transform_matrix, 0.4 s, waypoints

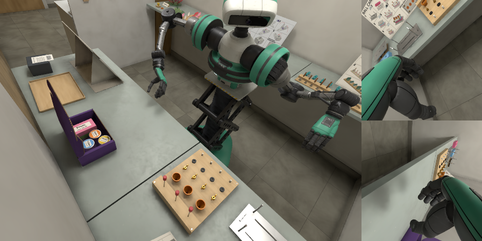R 437 -189 907, 80 12 -59, -25 95 -16, 44, tips 15 17 124, 21 76 125, 4 76 126, -13 77 121, -28 79 109. L 112 535 974, 0 13 -99, -100 0 0, 69, tips 15 -5 125, 21 -88 126, 4 -88 125, -13 -89 122, -27 -91 109. Base. Camera 912 479 1574, -51 -46 -73, -75 66 11
right matrix: -0.543 -0.254 0.800 0.437 -0.276 0.954 0.116 -0.189 -0.793 -0.158 -0.589 0.907; gripper: 0.044; thumb: 0.015 0.017 0.124; index: 0.021 0.076 0.125; middle: 0.004 0.076 0.126; ring: -0.013 0.077 0.121; little: -0.028 0.079 0.109
left matrix: 0.000 -1.000 -0.003 0.112 -0.991 0.000 0.134 0.535 -0.134 0.003 -0.991 0.974; gripper: 0.069; thumb: 0.015 -0.005 0.125; index: 0.021 -0.088 0.126; middle: 0.004 -0.088 0.125; ring: -0.013 -0.089 0.122; little: -0.027 -0.091 0.109
base: 0.000 0.000 0.000

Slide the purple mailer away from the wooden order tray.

right matrix: -0.708 0.044 0.705 0.485 0.015 0.999 -0.047 -0.184 -0.706 -0.023 -0.708 0.918; gripper: 0.033; thumb: 0.015 0.022 0.124; index: 0.021 0.070 0.125; middle: 0.004 0.069 0.126; ring: -0.013 0.071 0.121; little: -0.028 0.075 0.109
left matrix: 0.000 -1.000 -0.004 0.112 -0.991 0.000 0.134 0.535 -0.134 0.004 -0.991 0.974; gripper: 0.068; index: 0.020 -0.088 0.126; ring: -0.013 -0.088 0.122; little: -0.028 -0.091 0.109
base: 0.000 0.000 -0.001
